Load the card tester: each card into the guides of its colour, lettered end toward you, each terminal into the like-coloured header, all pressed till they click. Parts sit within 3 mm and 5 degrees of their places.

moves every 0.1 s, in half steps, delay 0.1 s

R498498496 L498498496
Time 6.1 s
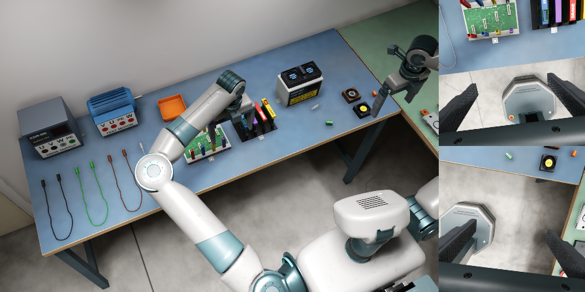C559 R632783458500600500591500541128e701716408 L497799444500600500591500541128e445744378

B503500501
B511499505
B522498511
B533498516
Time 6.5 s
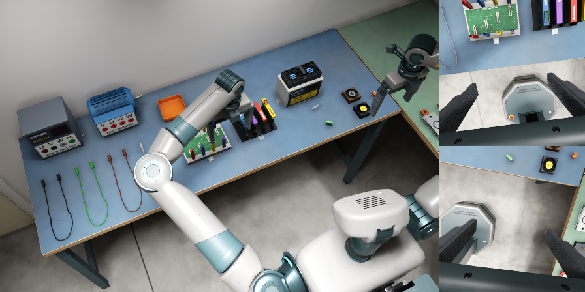C559 R630782460500600500591500542128e700716410 L495798445500600500591500542128e444744379

B542498520
B549497523
R498496496 B553497525
B554497526
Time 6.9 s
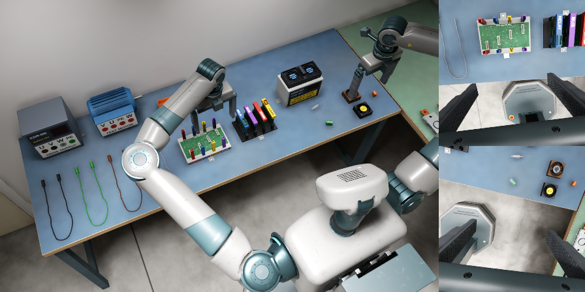C559 R616783478500600500588500547128e688716432 L482799456500600500588500547128e435744387

L502496495 B552497526
B549497524
B544497521
B536498518
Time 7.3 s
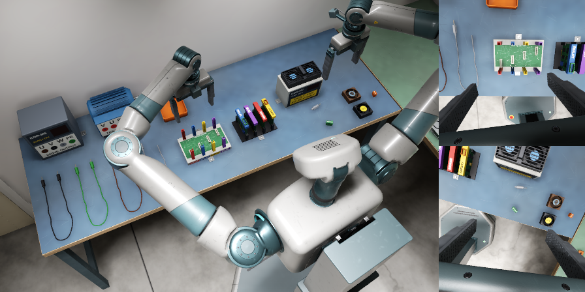C559 R593783503500600500584500554128e671716460 L462799470500600500584500554128e421744396

B526498513
B515499507
hold
hold
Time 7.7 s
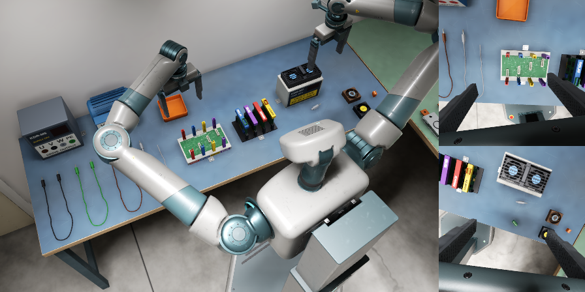C559 R584783513500600499582500557128e661716475 L454799475500600499582500557128e414744401

hold
hold
hold
hold
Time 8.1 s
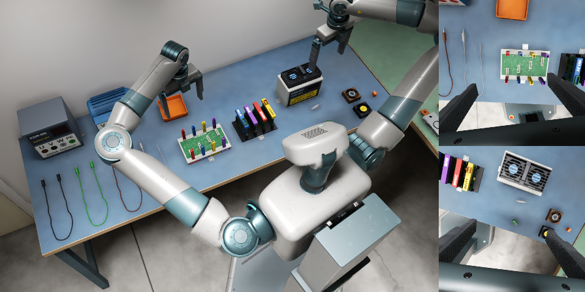C559 R584782512500600500582500557128e661716475 L454798474500600500582500557128e414744401

hold
hold
hold
hold
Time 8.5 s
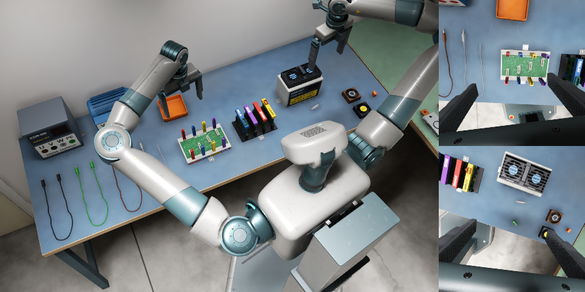C559 R584783512500600500582500557128e661716475 L454799475500600500582500557128e414744401

hold
R514498512500508500500 L514510503500502500460
R533498525500518500500 L536522508500504500460
R558498549500530500500 L570542520500508500460
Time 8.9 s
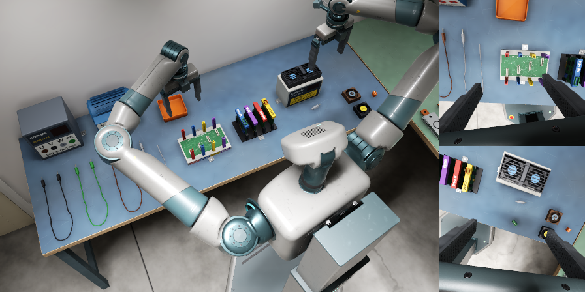C559 R585783513500600500584500555128e661716475 L455799475500600500583500556095e414744401

R575498564502538499500 L596558531500510500460
R569498560502536499500 L614570538500512500460
R551498543502528499500 L621576539502512499480e560532583
R527496523 L623578539502512499500
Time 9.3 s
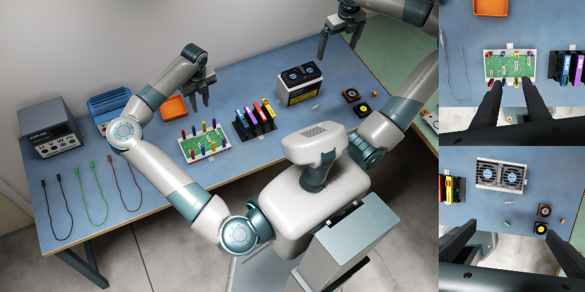C559 R595783522500600500592500539128e666721474 L468808480500600499585501552036e420748411

R511496506 L623578539502512499500
L623578539502514499500
L621578539502514499500
L613580536502512499500e578544569
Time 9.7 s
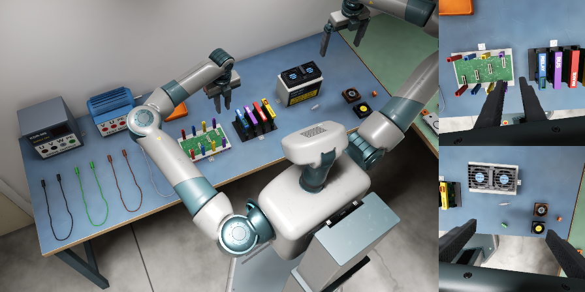C559 R599783525500600500594500533128e667722474 L492823488500600500589501545027e432754424

L598578530502510499500
L568566521
L539550509
L517528504
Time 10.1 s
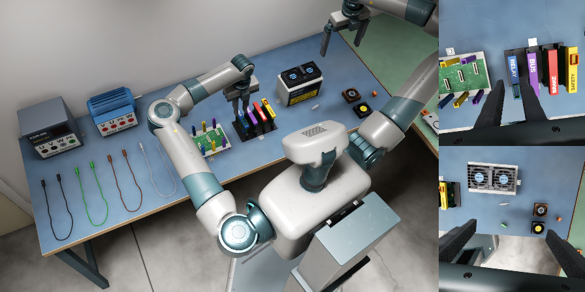C559 R599783525500600500594500533128e667722474 L506834492499600500592501540027e444761435

hold
hold
R501498497
hold
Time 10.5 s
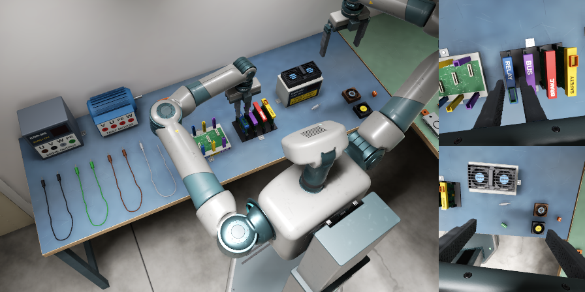C559 R598783525500600500594500533128e667722474 L508838493500600500592500540027e445763436

hold
L498498496
hold
R498496494 L498496494
R498494494 L498496494
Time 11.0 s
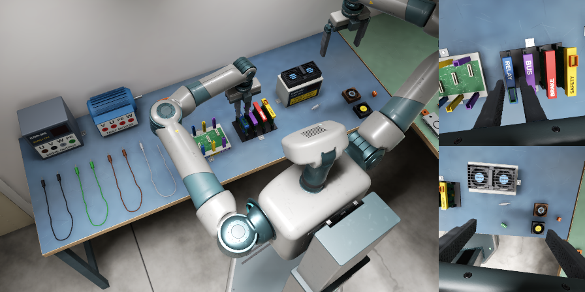C559 R599783525500600500594500533128e667722474 L509838493500600500592500540027e445764436

L498496494
hold
R500498496
hold
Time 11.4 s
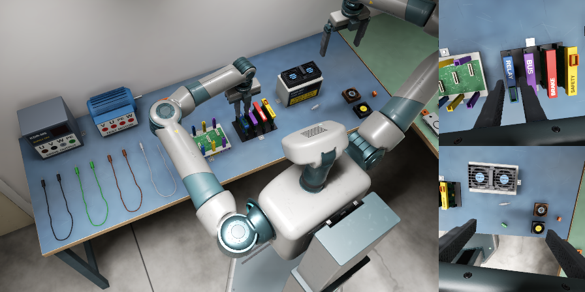C559 R598782525500600500594500533128e667722474 L508838493500600500592500540027e445763436

hold
L499524494
L499546494499502498500
L499558492
L498548496
L498530496500500500500
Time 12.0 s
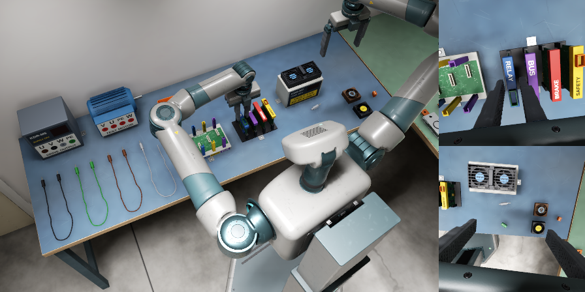C559 R599782525500600500594500533128e667722474 L508843492500600500592500539027e444767436

hold
hold
hold
hold
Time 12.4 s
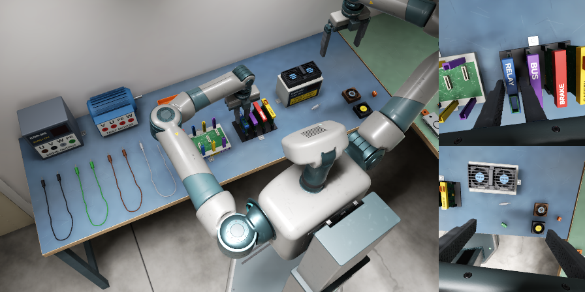C559 R598782525500600500594500533128e667722474 L508848492500600500592500539027e444770436

hold
hold
L501498497
hold
hold
L501498497500500500472
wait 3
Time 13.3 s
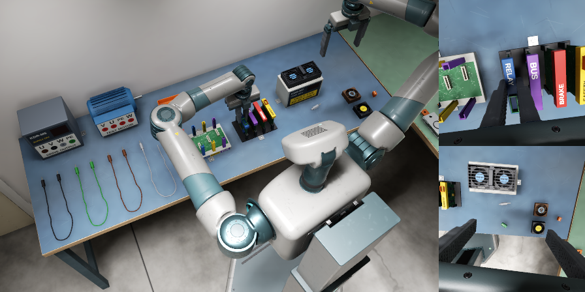C559 R599782525500600500594500533128e667722474 L508848492500600500592500539017e445770436

L499488498
L499468498
L499434498
L498396496500504500500e504434494
L490380491500522500500e497430488
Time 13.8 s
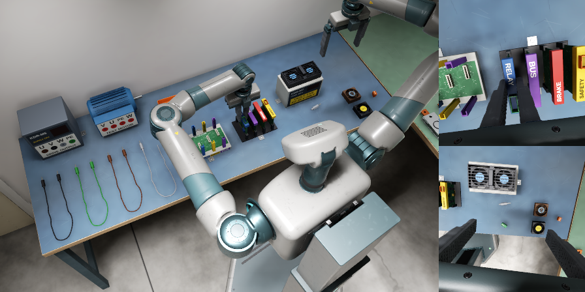C559 R598782525500600500594500533128e667722474 L508844492500600500592500539017e445768436

L474388485500552500500e482440477
L457418477500582500500
L445452474500604500500
L440476471500616500500
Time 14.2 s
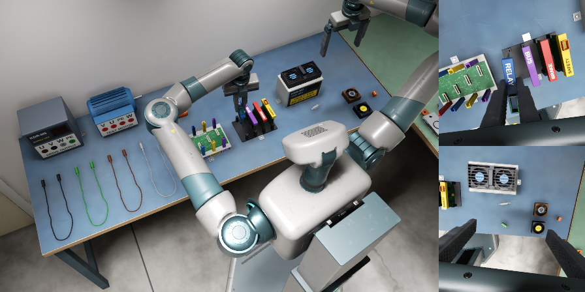C559 R599782525500600500594500533128e667722474 L505826491500600500599500516017e442757433

L439488470500622500500e453512468
L439492470501622502500
L439492470501622502500
L439494470501622502500
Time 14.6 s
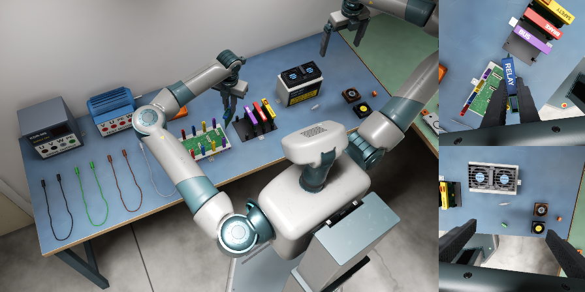C559 R598782525500600500594500533128e667722474 L495823486500600500586500450017e433759427

L439494470498622501500
L439494470498622501500e458516464
L440494471500622500500e460512463
L439494470501624502500e458512459
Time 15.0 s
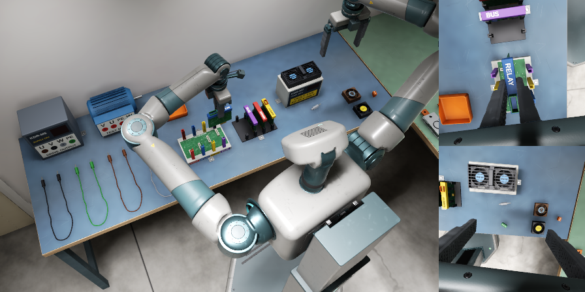C559 R599782525500600500594500533128e667722474 L486822482500600500541500409017e426762421

L440494471501624502500e460510458
L439492470500622500500
L440494471500622500500
L442498471500616500500
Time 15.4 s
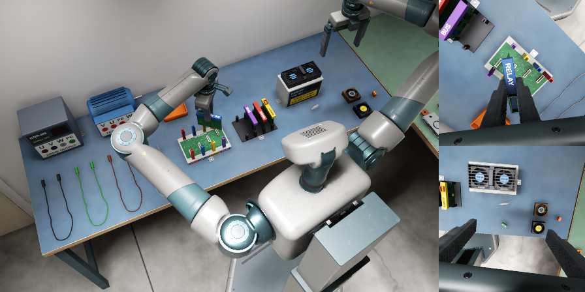C559 R598782525500600500594500533128e667722474 L474821477499600500463500407017e419763414

L447506473500608500500
L458516479500586500500
L471524484500558500500
L485522491501532502500
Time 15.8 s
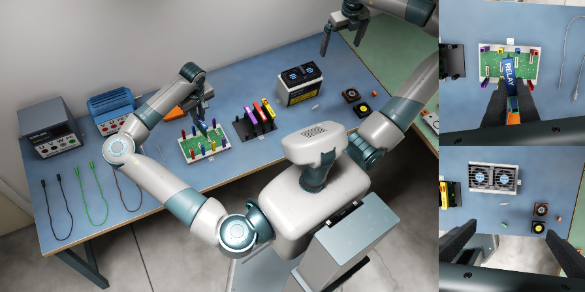C559 R598782525500600500594500533128e667722474 L465822473500600500415500447017e413767407

L493514494
hold
L498500496500502500500
hold
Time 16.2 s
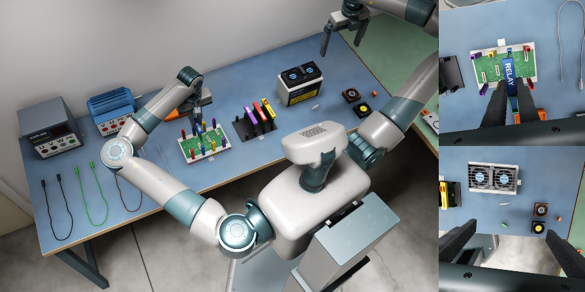C559 R599782525500600500594500533128e667722474 L463825473499600501409500460017e412769406

hold
L497506499
L498516501
L497532499502502499500e497518497
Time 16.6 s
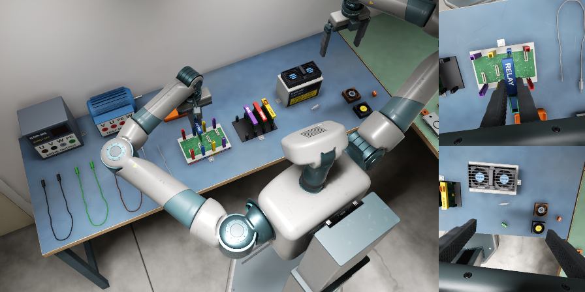C559 R598782525500600500594500533128e667722474 L463826473500600500408500460017e412770406

L499546498e497524497
L498558496e497534497
L499564498e498538501
L499558498
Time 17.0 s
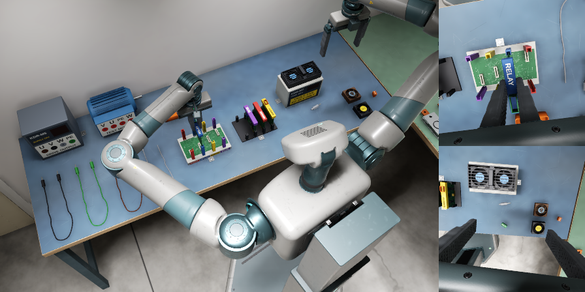C559 R598782525500600500594500533128e667722474 L463833473500600501408500461017e411773405

L499550498
L501540497
L501532497
L501528497
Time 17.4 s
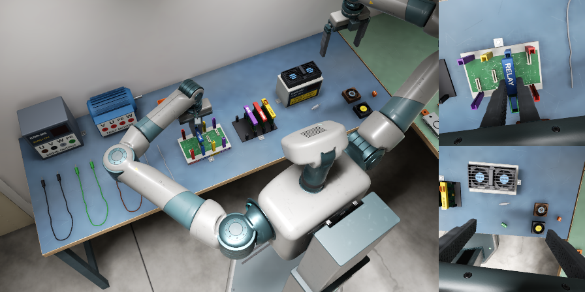C559 R598782525500600500594500533128e667722474 L463842473500600501408500461017e411778405

L501526497
L499530498
L499534498
L499516498499500498500
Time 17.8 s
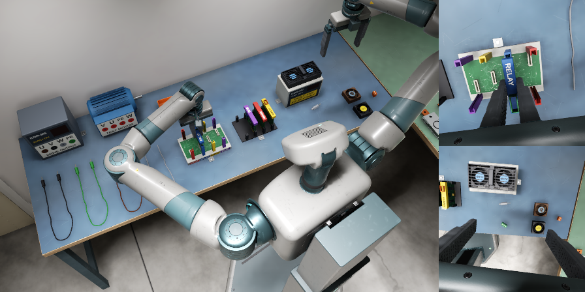C559 R599782524500600500594500533128e667722474 L463844473499600501408500461017e411780405

L499496498
L501492497
hold
hold
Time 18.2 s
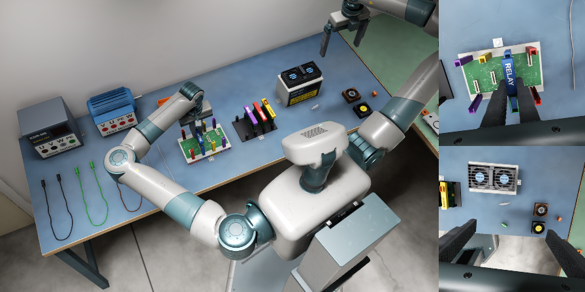C559 R598783525500600500594500533128e667722474 L463845473500600501408500461017e411780405

hold
hold
hold
L501492497499500498511
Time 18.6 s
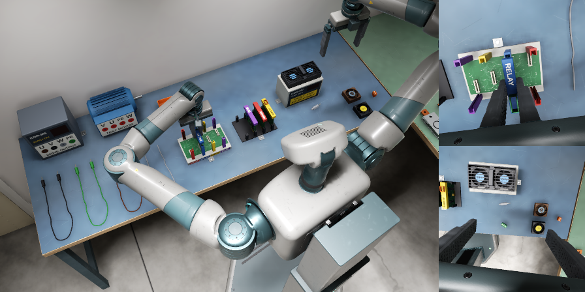C559 R598782525500600500594500533128e667722474 L463845473500600501408500461017e411780405

hold
hold
hold
L498490496
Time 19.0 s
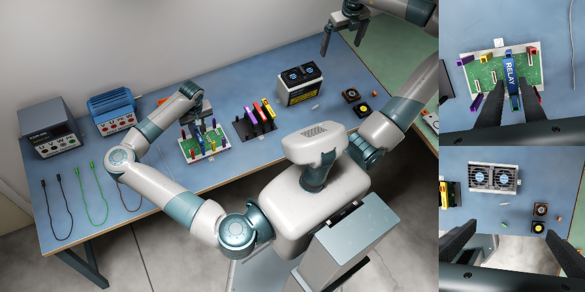C559 R599782525500600500594500533128e667722474 L463843473500600501408501461028e411780405

L498470496
L510444502
L528420510
L560422524e540446552
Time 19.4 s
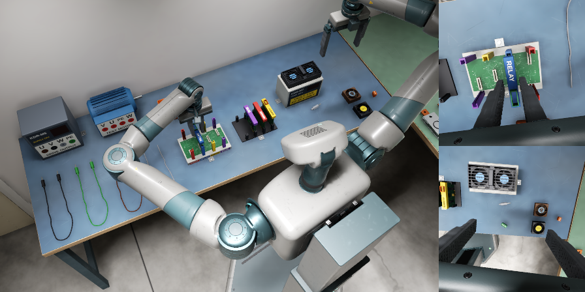C559 R598782525500600500594500533128e667722474 L464838473500600501408501461028e411778405

L594442540e561460576
L620472551e582476595
L633496556e593494599
L636508557
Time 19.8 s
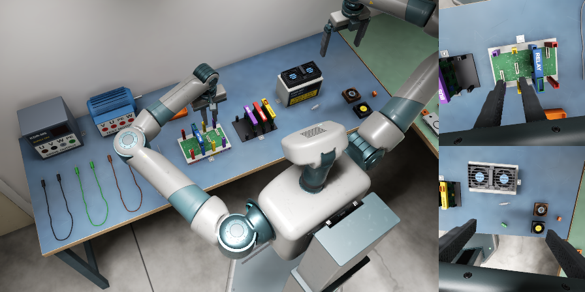C559 R599782525500600500594500533128e667722474 L477829479500600501408501461028e420771416

L636514557
L636514557
L638514558
L638514558
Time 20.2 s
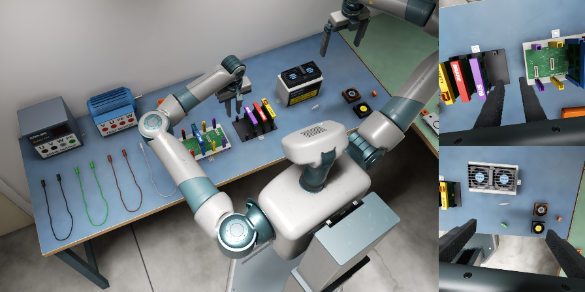C559 R598782525500600500594500533128e667722474 L499831489500600500408500461028e437771431

L638516558500500500500e632502570
L630522555
L622530552
L595542540
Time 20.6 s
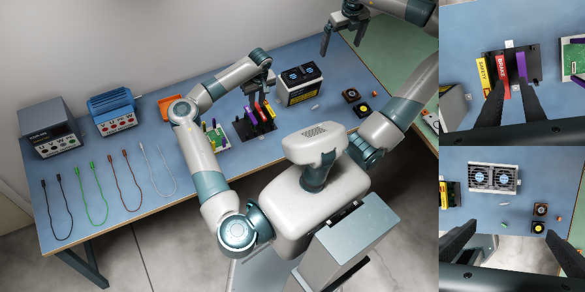C559 R599782525500600500594500533128e667722474 L525835500500600499408500460028e459772444

L560554524
L526558510
L507552501
L499538498
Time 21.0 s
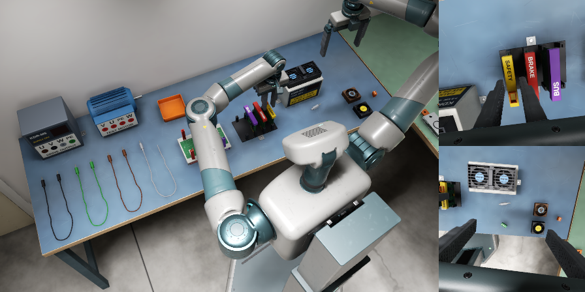C559 R599782525500600500594500533128e667722474 L536844505500600499408500461028e472777448

hold
hold
hold
hold
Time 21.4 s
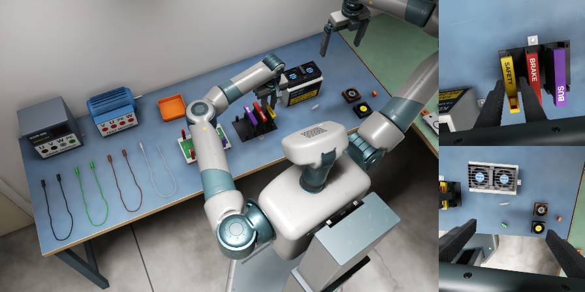C559 R599782525500600500594500533128e667722474 L536848505500600500408500461028e472780448

hold
L499498498500500500472
L501498497
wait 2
L501488497
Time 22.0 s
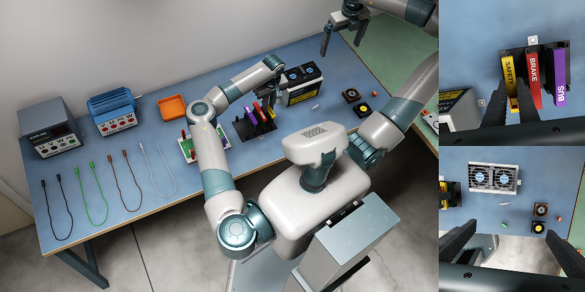C559 R598782525500600500594500533128e667722474 L536848505500600500408500461017e472780448

L501468497
L501434497
L500394496e504438500
L490372491e493420494
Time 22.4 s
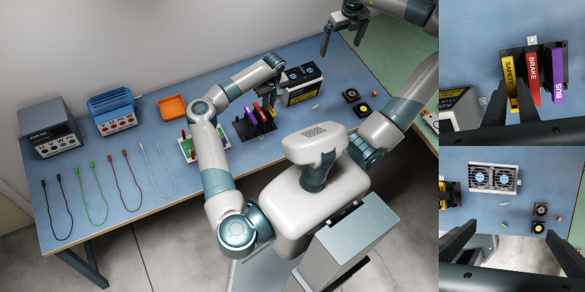C559 R598782525500600500594500533128e667722474 L536844505500600500408500460017e472778448

L469366483
L436388469
L404422454
L377456442
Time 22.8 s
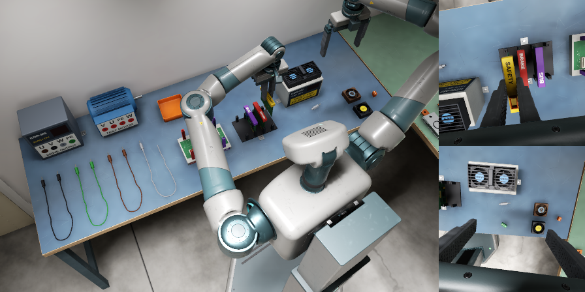C559 R599782525500600500594500533128e667722474 L532823503500600500408500461017e468765446

L362480437
L359490434e377504435
L358496433498498501500e380502428
L360498432
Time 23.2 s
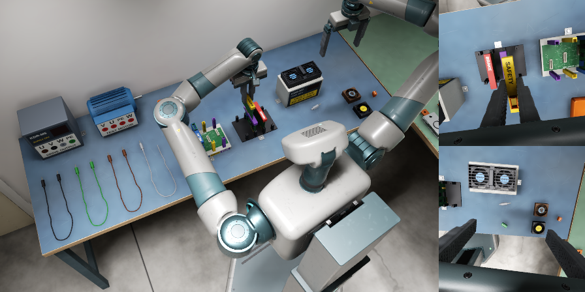C559 R598782525500600500594500533128e667722474 L510817494500600501408501461017e447764437

L358500433
L366510436
L377524442
L404536454
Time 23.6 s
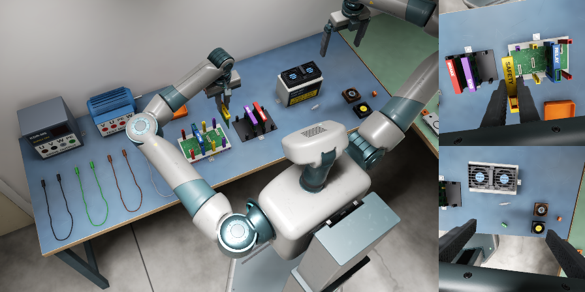C559 R599782525500600500594500533128e667722474 L489817484500600500408500460017e427765423

L440540471
L471532484
L491520493
L497506497501500502500
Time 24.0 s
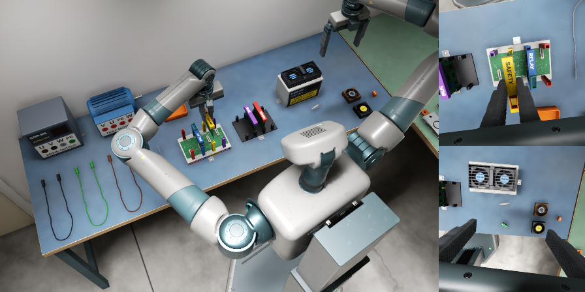C559 R598782525500600500594500533128e667722474 L474824478500600500408500460017e418770415

hold
hold
L499506498
L499516498500502500500e500504500
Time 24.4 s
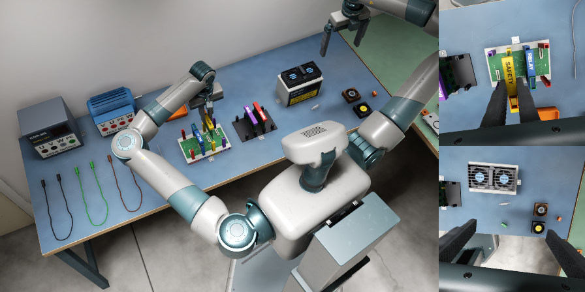C559 R599782525500600500594500533128e667722474 L473825478500600500408500460017e418771414

L499532498
L499546498
L499556498
L499564498
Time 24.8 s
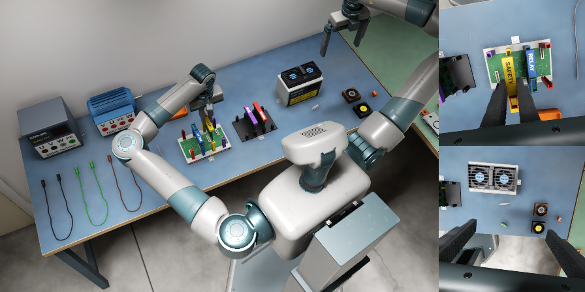C559 R599782525500600500594500533128e667722474 L473829478499600500408499460017e418772414

L499558498
L499550498
L499538498
L500532496
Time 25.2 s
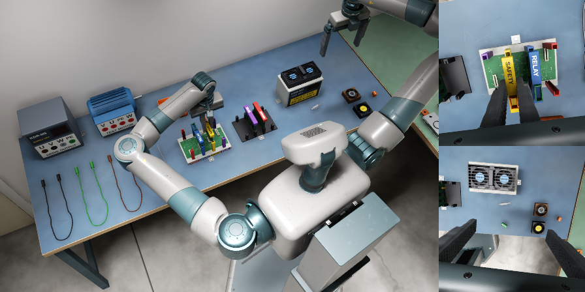C559 R598782525500600500594500533128e667722474 L473840478500600500408499461017e418779414

L500528496
L500526496
L499528498
L499534498
